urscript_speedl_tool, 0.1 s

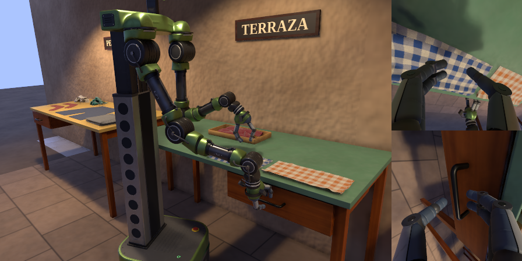R 279 638 1139, 50 71 50, 50 -71 50, 36, tips 0 -27 145, 12 26 147, -12 26 146. L 250 462 1489, 12 98 -13, 91 -16 -39, 36, tips 0 27 146, 12 -26 146, -12 -26 146. Base. Camera 1355, -1 26 96, 100 4 0

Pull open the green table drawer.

speedl(in_tool([-0.002, -0.010, 0.055, 0.00, 0.00, 0.00]), a=5) # right
rq_move(183) # right
set_thumb([0.000, 0.000, 0.000]) # right
set_index([0.000, 0.000, 0.000]) # right
set_middle([0.000, 0.000, 0.000]) # right
speedl(in_tool([0.000, 0.000, 0.000, 0.00, 0.00, 0.00]), a=5) # left
rq_move(182) # left
set_thumb([0.000, 0.000, 0.000]) # left
set_index([0.000, 0.000, 0.000]) # left
set_middle([0.000, 0.000, 0.000]) # left
set_base([0.000, 0.000, 0.00])
